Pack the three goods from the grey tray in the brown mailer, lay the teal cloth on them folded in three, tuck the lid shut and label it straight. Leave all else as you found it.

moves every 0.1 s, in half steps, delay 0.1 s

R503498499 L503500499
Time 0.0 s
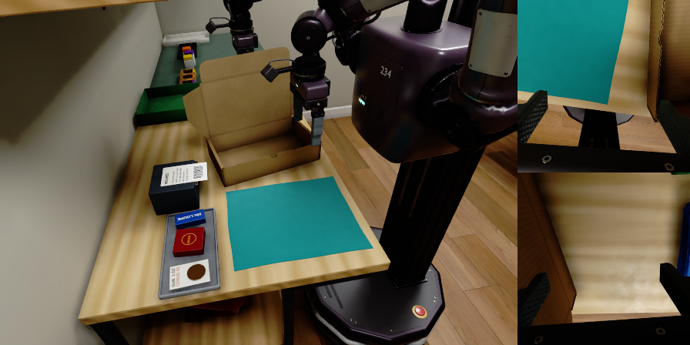C538 R485591487500600500478500597110e551513525 L524595406500600500478500597110e569502344

hold
R503500499
Re493494502 Le493492502
Re492490504 Le489488501
Re492488506 Le487486502
R503500499e490488505 Le485484501
Re490484505 L503500499e484480503
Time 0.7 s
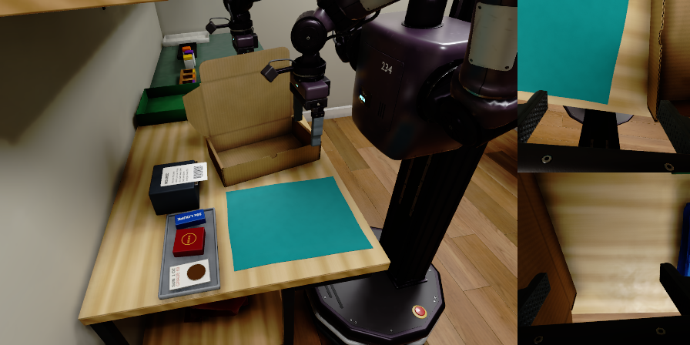C538 R486591487500600500478500597110e550511526 L524595406500600500478500597110e567500344

Re487482506 Le482478505
Re487480506 Le477476505
Re486478506 Le477474505
R503500499e483476507 Le475472507
Re483474507 Le474472509
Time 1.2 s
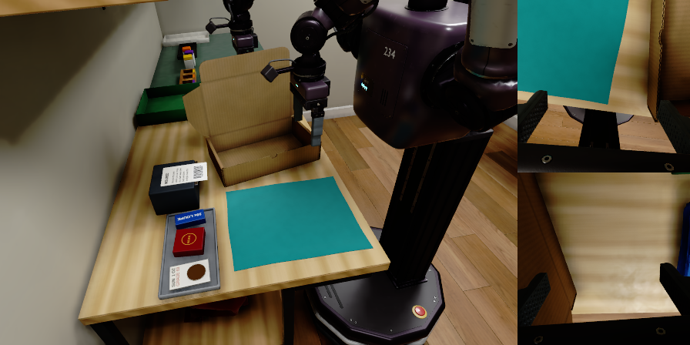C538 R485591487501600500478500597110e548506528 L524595406500600500478500597110e563493345

Re484474505 Le474472510
Re484474505 Le474472510
Re482472505 L503500499e472472510
Re480472502 Le471472512
Re480472502 Le471474512
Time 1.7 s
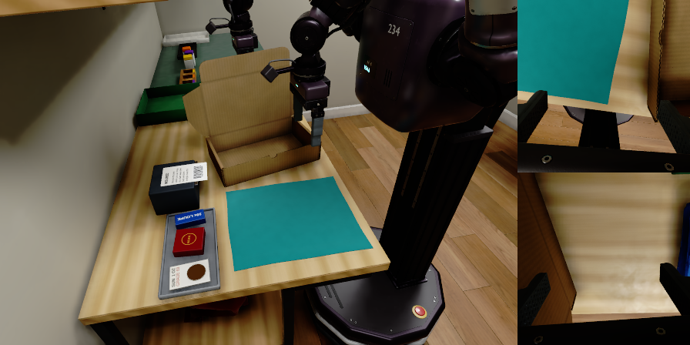C538 R485591487501600500477500597110e543497530 L524595406500600500478500597110e554483348

Re480472502 Le471474512
Re481472500 Le472476514
Re481474500 Le473478512
Re479474500 Le473478512
Re480472498 Le473478512
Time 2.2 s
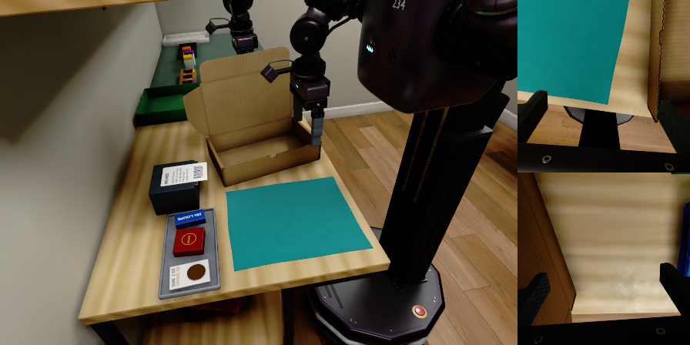C538 R485591487501600500478500597110e539491531 L524595406500600500478500597110e548478351

Re480472498 Le472480514
Re480474498 Le474480515
R503496499e480474498 L503498499e475482513
Re482478496 Le478486510
Re484484497 L503498499e484490510
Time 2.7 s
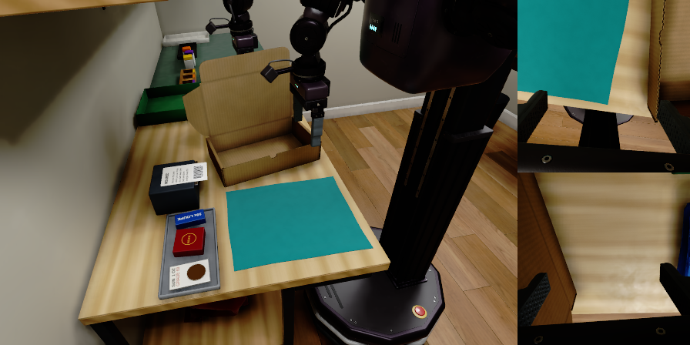C538 R486591487501600500478500597110e534484531 L524595406500600500477500597110e541472354

Re487488496 Le487492506
R503496499e489488496 Le490494505
Re490490497 L503496499
hold
hold
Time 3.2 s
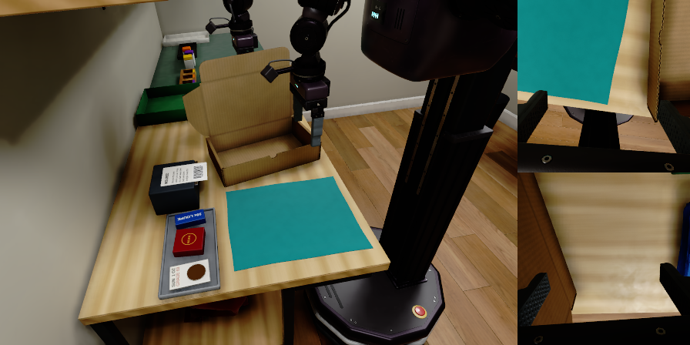C538 R486591487501600500478500597110e531480530 L524595406500600500478500597110e538469356

hold
hold
hold
R502496501
R500496506499504502500
R496494513499506502500
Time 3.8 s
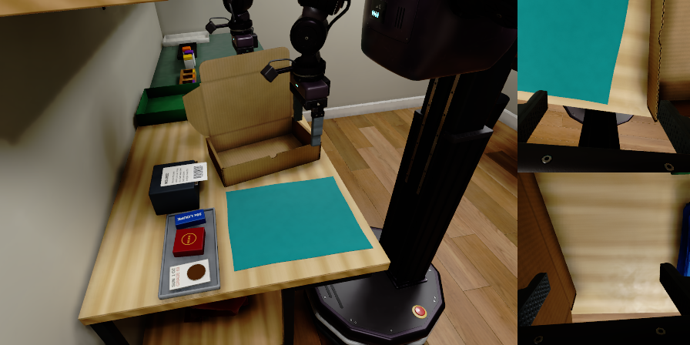C538 R485591488500600500478500598110e531480530 L524595406500600500478500597110e538469356

R493492521497508501500e512500510
R493492527497512503500e517500512
R492492531497514503500e522504517
R492492537495516503500e525510521
R494494540492518504500e529512522
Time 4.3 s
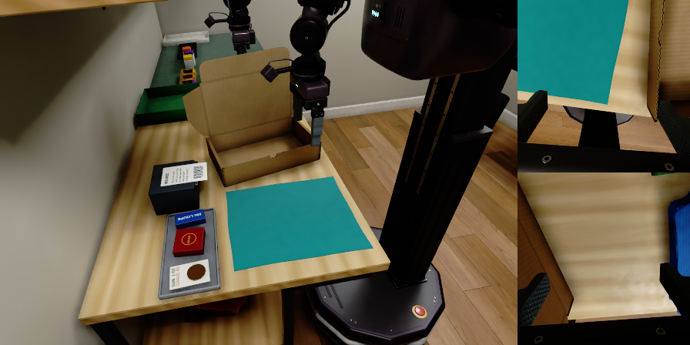C538 R483589496498600496490504599110e538482536 L524595406500600500478500597110e538469356

R494496540492518504500e530516524
R496498541491518503500
R498504539489518503500
R502510534487518500500e529534528
R504514528485518500500e527542527
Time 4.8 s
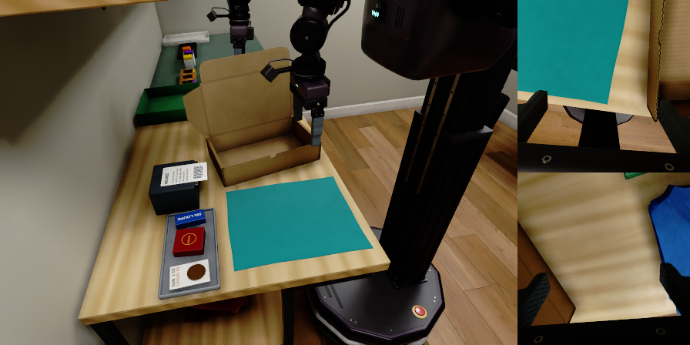C538 R481590506494599487506513599110e546486542 L524595406500600500478500597110e538469356

R504520520484518499500e527546527
R505524512484516499500e520550523
R504528501482512498500e516554522
R505532491482508498500e509558518
R504534482482506498500e502562513
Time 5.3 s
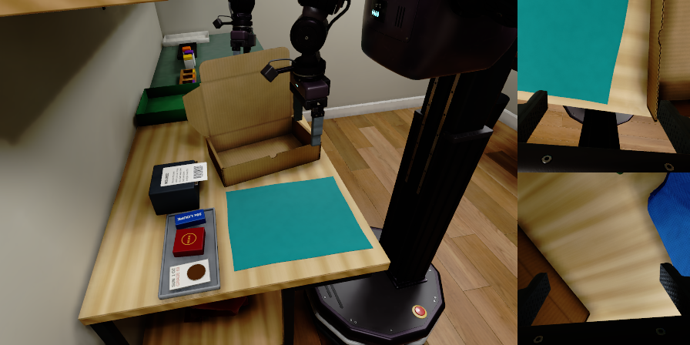C538 R481597510492596471520530593110e553499548 L524595406500600500478500597110e538469356

R500534475482504496500e491558508
R498534466482502496500e486554504
R498534461484498497500e481552500
R495528456486496498500e474548496
R496526455489494496500
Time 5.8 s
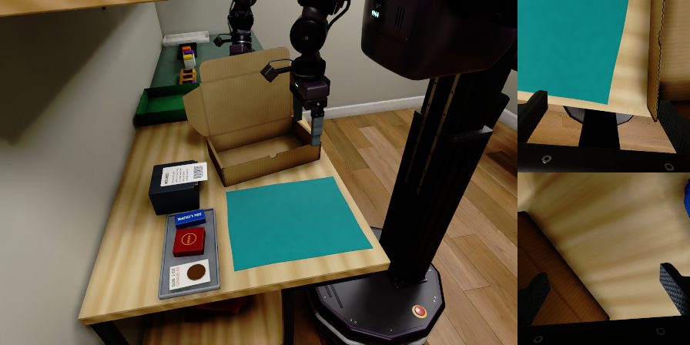C538 R480607502495590456523544587110e552513550 L524595406500600500478500597110e538469356

R493522456490492497500
R492520458492492498500
R492516460494490498500e466528489
R493512464496490499500e466514487
R489506469497490501500e464510487
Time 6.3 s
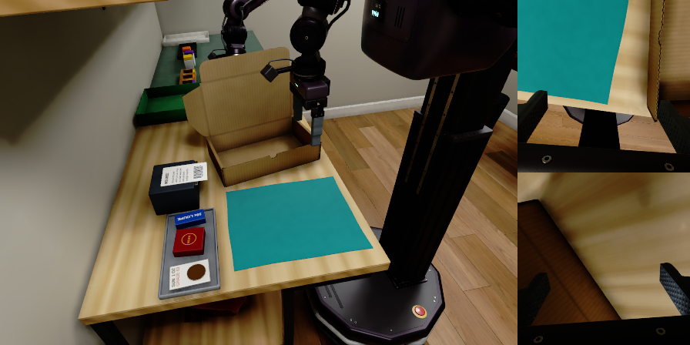C538 R477613490502586449517550585110e543523548 L524595406500600500478500597110e538469356

R491506474498490499500e467506485
R492506479500492500500e469504486
R492502481501494503500e474502490
R494502486502494501500e476500488
R495498490500494500500
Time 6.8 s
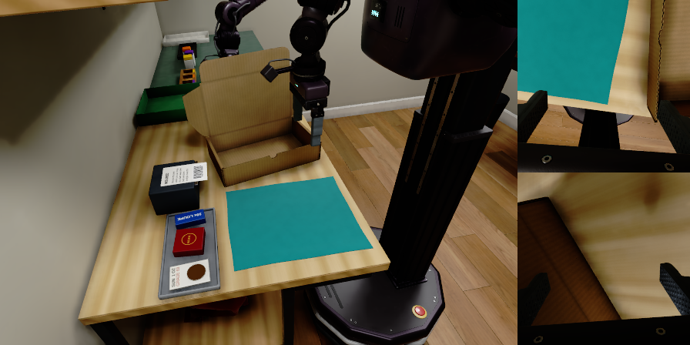C538 R474615484506586449509551586110e535524544 L524595406500600500478500597110e538469356

R498498493500496500500
R500500494
hold
hold
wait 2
R503496499
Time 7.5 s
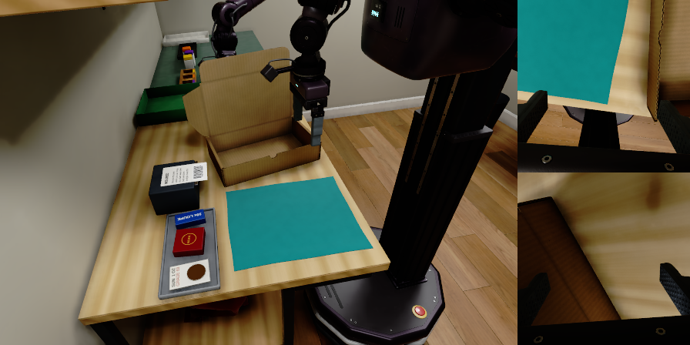C538 R473616483507586449508551586110e533524543 L524595406500600500478500597110e538469356

R505496497
hold
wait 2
R501498498 L501500498
R496498499 L497500497 B498500500
R490496497 L493500496 B495500500
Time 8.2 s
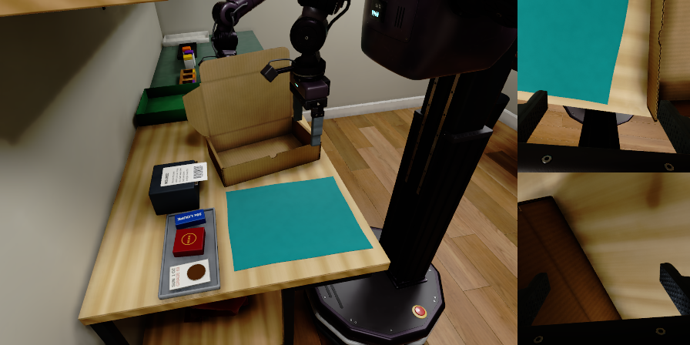C538 R474615483507586449508551586110e533524544 L524595406500600500478500597110e538469356

R489496496 L489498496 B492501500
R485496495 L484498497 B490501500
R480498496 L481498494 B488501500
R477498495 L477498495 B486501500
R475498494 L474500496 B485502500
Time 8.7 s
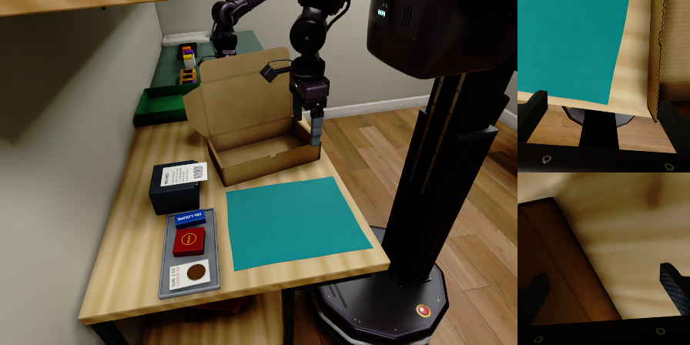C538 R473615483507586449508551586110e535525542 L524595406500600500478500597110e543470357

R475498494 L475500494 B486502500
R475498494 L477498495 B486501500
R477498495 L477498495 B487501500
R478498497 L478500495 B488501500
R482498496 L482500496 B490501500
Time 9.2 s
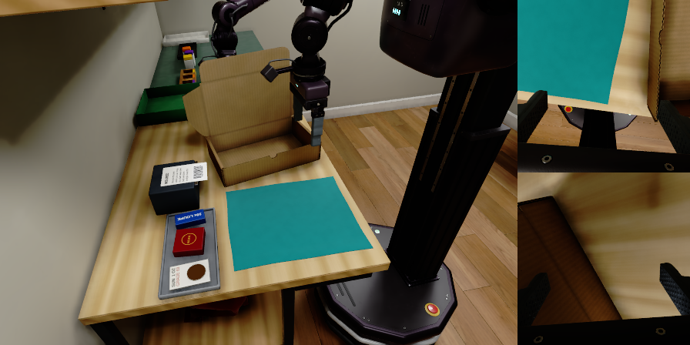C538 R474615483507586449508551586110e536526538 L524595406500600500478500597110e550471358

R487498496 L487498496 B492501500
R493498496 L490498497 B494500500
R497498497
hold
hold
